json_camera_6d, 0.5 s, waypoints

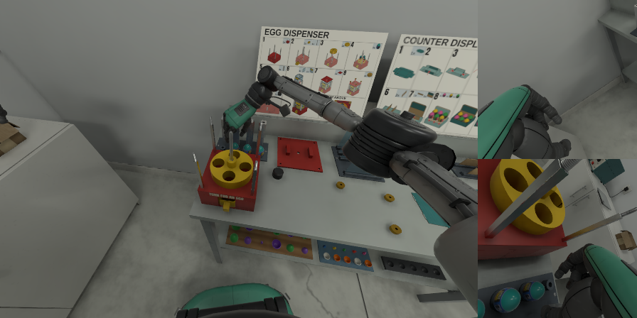R -14 -80 620, -16 49 86, -80 44 -40, 28, tips 15 17 124, 15 75 125, 6 44 74, -10 41 66, -21 39 60. L -484 -68 329, -1 66 75, -15 74 -66, 13, tips 15 -27 124, 15 -67 126, 6 -43 74, -10 -40 66, -21 -39 60. Base. Head -6 41. Camera 1296, 1 -66 -75
{"right": {"position": [-0.014, -0.080, 0.620], "rotation": [0.573, 0.751, -0.328, -0.804, 0.438, -0.401], "gripper": 0.028, "thumb": [0.015, 0.017, 0.124], "index": [0.015, 0.075, 0.125], "middle": [0.006, 0.044, 0.074], "ring": [-0.010, 0.041, 0.066], "little": [-0.021, 0.039, 0.060]}, "left": {"position": [-0.484, -0.068, 0.329], "rotation": [0.989, 0.120, -0.091, -0.150, 0.738, -0.658], "gripper": 0.013, "thumb": [0.015, -0.027, 0.124], "index": [0.015, -0.067, 0.126], "middle": [0.006, -0.043, 0.074], "ring": [-0.010, -0.040, 0.066], "little": [-0.021, -0.039, 0.060]}, "base": [0.000, 0.000, 0.000], "head": [-0.107, 0.723]}

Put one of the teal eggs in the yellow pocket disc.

{"right": {"position": [-0.013, -0.074, 0.626], "rotation": [0.568, 0.756, -0.324, -0.808, 0.439, -0.394], "gripper": 0.027, "thumb": [0.015, 0.018, 0.124], "index": [0.015, 0.075, 0.125], "middle": [0.006, 0.044, 0.075], "ring": [-0.010, 0.041, 0.066], "little": [-0.021, 0.039, 0.060]}, "left": {"position": [-0.483, -0.068, 0.328], "rotation": [0.988, 0.120, -0.093, -0.151, 0.739, -0.657], "gripper": 0.013, "thumb": [0.015, -0.027, 0.124], "index": [0.015, -0.066, 0.126], "middle": [0.006, -0.043, 0.073], "ring": [-0.010, -0.040, 0.066], "little": [-0.021, -0.039, 0.059]}, "base": [0.000, 0.000, 0.000], "head": [-0.104, 0.722]}
